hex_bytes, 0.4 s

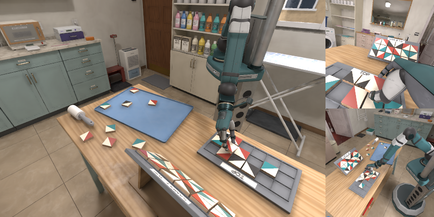R 268 489 435, 28 84 -46, -73 -13 -67, 28, tips 15 17 124, 15 75 125, 7 45 63. Base. Camera 554, 0 58 82, 100 1 0

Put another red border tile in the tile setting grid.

B0D6B5A2389F837681DEC7FD7E580080681B803800800800800800800
